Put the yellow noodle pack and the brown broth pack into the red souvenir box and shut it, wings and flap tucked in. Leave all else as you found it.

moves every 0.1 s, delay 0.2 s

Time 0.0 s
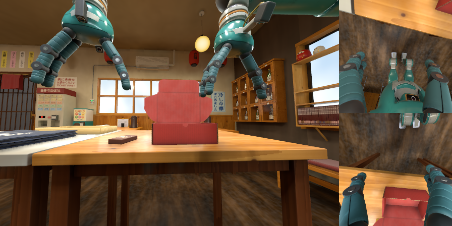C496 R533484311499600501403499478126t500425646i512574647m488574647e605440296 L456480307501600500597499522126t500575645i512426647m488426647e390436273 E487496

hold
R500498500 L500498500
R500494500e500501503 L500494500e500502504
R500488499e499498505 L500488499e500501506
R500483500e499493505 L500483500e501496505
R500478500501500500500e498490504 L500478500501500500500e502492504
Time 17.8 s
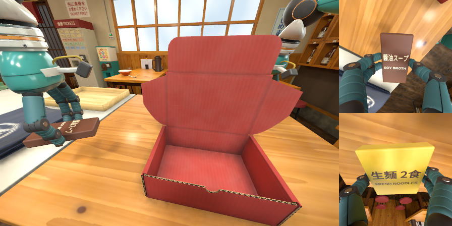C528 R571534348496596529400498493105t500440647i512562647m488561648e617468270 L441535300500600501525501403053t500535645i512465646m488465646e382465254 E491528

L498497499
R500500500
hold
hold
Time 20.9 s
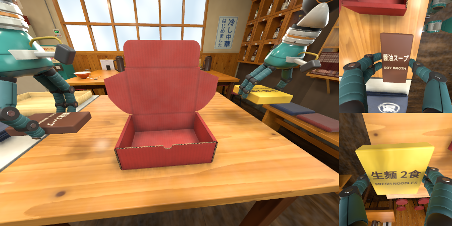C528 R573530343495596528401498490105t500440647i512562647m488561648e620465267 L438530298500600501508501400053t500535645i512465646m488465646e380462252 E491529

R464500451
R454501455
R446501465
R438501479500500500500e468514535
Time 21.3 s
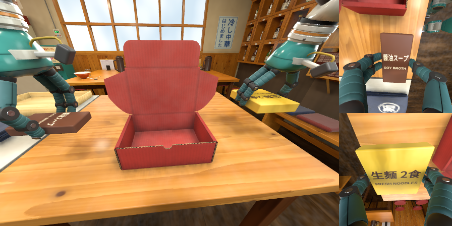C528 R564530329495596528401498490104t500440647i512562647m488561648e623464263 L438530298500600501508501400053t500535645i512465646m488465646e380462252 E491529

R434503492e456516542
R432505499e447517542
R432507501499500501500e443517538
R432506502
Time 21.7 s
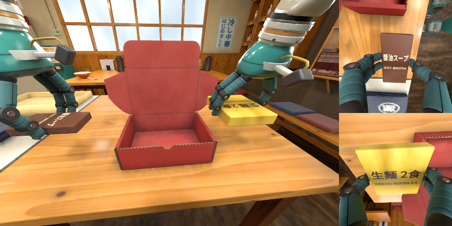C528 R536531316496596528401499490104t500440647i512562647m488561648e610470277 L438530298500600501508501400053t500535645i512465646m488465646e380462252 E491528

R436509502
R447511502
R461513501
R479508501
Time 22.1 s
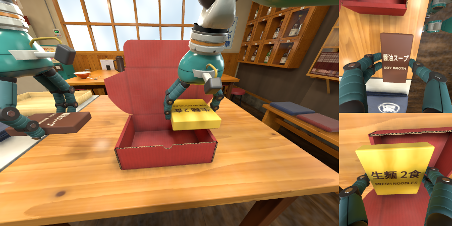C528 R507535317496596527401498490104t500440647i512562647m488561648e584477292 L438530298500600501508501400053t500535645i512465646m488465646e380462252 E491529

hold
hold
hold
R496509501
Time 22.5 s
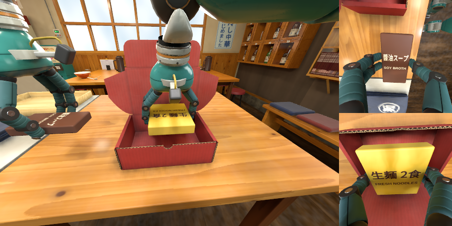C528 R496538317496596527401498490104t500440647i512562647m488561648e574480294 L438530298500600501508501400053t500535645i512465646m488465646e380462252 E491529

R492519502
R494528501m500479502
R498532500
R500531499
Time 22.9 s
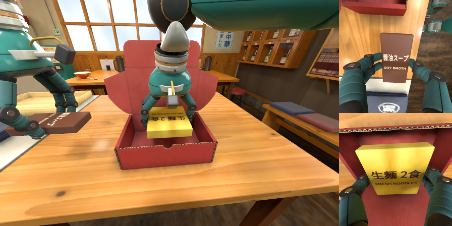C528 R495543318495596527401498490104t500440647i512562647m488561648e572482294 L438530298500600501508501400053t500535645i512465646m488465646e380462252 E491529

R500528499500500500500
R500521500
R500516499t500515501i500491501m500484502
Rt500505501i500497501m500495501
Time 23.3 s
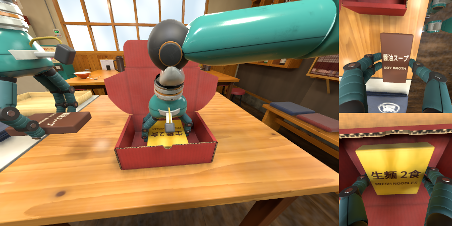C528 R494555318495596527401498490104t500440647i512562647m488561648e570490292 L438530298500600501508501400053t500535645i512465646m488465646e380462252 E491529

R501502500t500499500i500501500m500501500
Rt500498500i500502500m500502500
R500500500t500497500i500503500m500503500
Rt500496500i500504500m500504500
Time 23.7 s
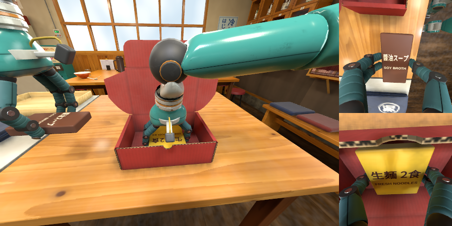C528 R494560318495596527401498490107t500439647i512563647m488562647e570492292 L438530298500600501508501400053t500535645i512465646m488465646e380462252 E491529

Rt500494500i500505500m500505500
Rt500495499m500502500
Ri500501500
Rm500500499
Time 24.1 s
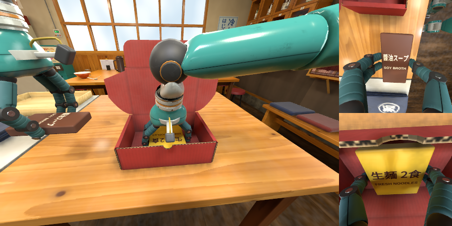C528 R494560318495596527401498490119t500432647i512569647m488568647e570492292 L438530298501600501508501400053t500535645i512465646m488465646e380462252 E491529

hold
hold
R502485500e502488503
R505468500
R512455499
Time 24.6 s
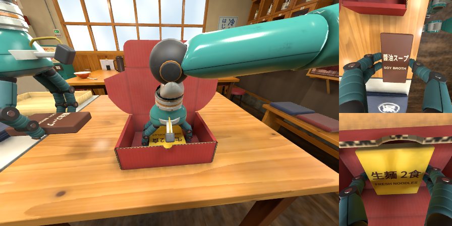C528 R494560318495596527401498490121t500431646i512569647m488568646e570492292 L438530298501600501508501400053t500535645i512465646m488465646e380462252 E491529

R521452498499502502500t500504500i500496500m500495500
R526455498496509510500t500512500i500488500m500487500
R529464498493516518500m500488500 L503501500
R529473499490520522500t500508500i500489500m500488500 L516506498
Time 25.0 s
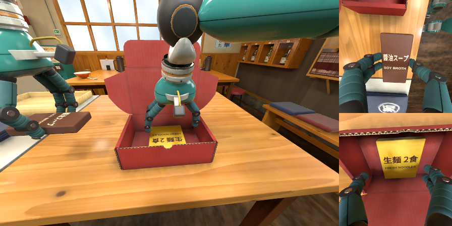C528 R499543317494596528400496491119t500432646i512568647m488567646e577482293 L438530298501600501508501400053t500535645i512465646m488465646e380462252 E491529

R528477500489520522500t500505499i500489499m500488500 L532510498
R526481500487519522500t500504500i500489500m500487500 L548511506
R525483500486519521500t500506500i500488500m500488500 L559509515
R525484501485519521500t500508500i500488500m500488500 L564507521
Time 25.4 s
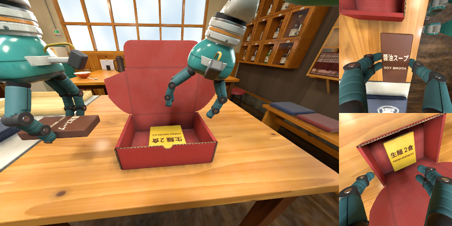C528 R511529316472594519407468520091t500444646i512553647m488551646e600479284 L445533298501600500508500400053t500535645i512465646m488465646e384464256 E491529

R524485501484518521500t500509500i500488500m500488500e533495470 L563506524
R524485502482517520500t500509500i500488500m500488500 L561510526
R523484503481516519500t500509500i500488500m500488500 L558517525
R521484505479515519500t500509500i500489500m500495500 L547529521
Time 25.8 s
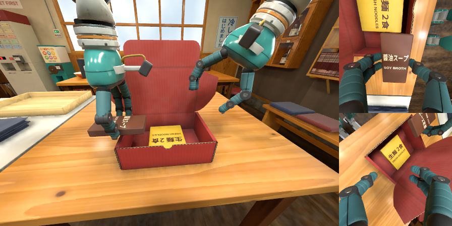C528 R521522316447584511431450553069t500452646i512539647m488537646e616478271 L472536306500600500508500400053t500535645i512465646m488465646e406469272 E491529

R519482508478514519500t500511500i500495500m500495500 L534537516
R516481511477513518500t500512500i500495500m500497500 L519535510
R513480515477512517500t500512500m500497500 L507527505t500492499i500506500m500505500
R508479519476511517500t500507499i500492499m500493499 L500515501t500497500i500502500m500502500
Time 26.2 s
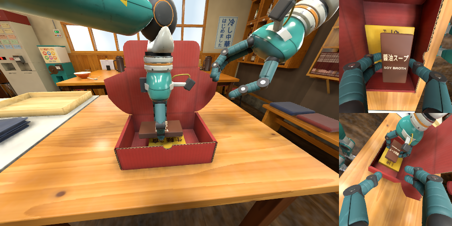C528 R530514318426567502461455581046t500463646i512527647m488527647e623479262 L493548315500600500508500400053t500535645i512465646m488465646e429477278 E491529

R504479523475510517500t500503500i500499500m500499500 Lt500501500i500499500m500499500
R499477529476508516500t500502500 Lt500502500i500498500m500498500
R494475533479506513500t500501500 Lt500503500i500497500m500497500
R485480528487503507500 Lt500504500i500496500m500496500
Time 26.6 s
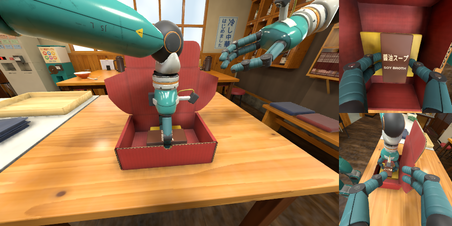C528 R534504326411545495485482597031t500474645i512521646m488522646e622484263 L495555316500600501508501400055t500536646i512464647m488464647e432481278 E491529

R479487520496501502500 Lt500508500i500493500m500495500
R485494511 Lt500508500i500493500
Li500494500
Lt500501500i500496500
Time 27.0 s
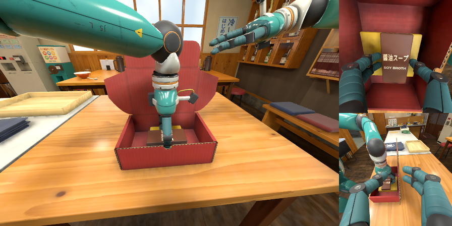C528 R528495338406533491491500600031t500475645i512523647m488524646e611486274 L495555316500600500508500400063t500540646i512460646m488460647e432481278 E491529

Lt500499500
L500500501t500498500m500499500
Lt500498500i500501500m500501500
R494502499t500505500i500495500m500495500 L498491499t500494500i500506500m500504500
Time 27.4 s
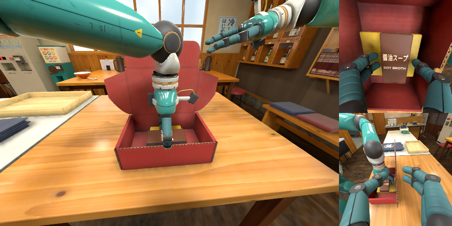C528 R527495339406533492491500600031t500475645i512523647m488524646e610486275 L495555316500600501508501400072t500545646i512455646m488458646e432481278 E491529

R484506497501500500500e499502501 L493475497t500490499i500509500m500508500
R476508496t500505500i500495500e496503503 L479464492502499499500t500501500i500502500m500498500
R475508496t500505500i500495500m500495500e493505504 L460465484504497498500m500496500
R478506497t500505500i500495500m500495500e493505504 L443471482508494496500t500495500i500505500m500505500
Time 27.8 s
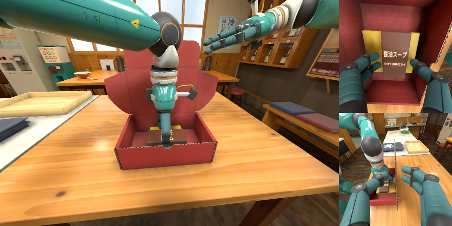C528 R524496338406533492491499600025t500478645i512520647m488520646e610486275 L494550315500600501508501400062t500539645i512459646m488461646e429478278 E491528

R484506498t500505500i500495500e495504503 L435482483511492492500t500495500i500505500m500505500
R490504499t500505500i500495500m500495500 L433488492514490489500t500495500i500505500m500505500
R494501500t500505500i500495500m500495500 L434485506517488488500t500495500i500505500m500505500e431491446
Rt500505500i500495500m500495500 L440483522517488487500i500505500e447492449
